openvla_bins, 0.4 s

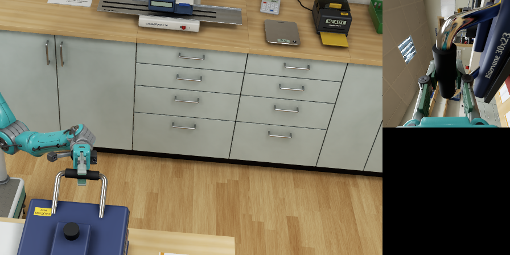R -326 145 1823, 16 48 -86, -9 88 47, 26. Camera 2456, 9 -76 -64

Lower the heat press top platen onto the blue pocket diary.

128 137 142 118 126 126 41
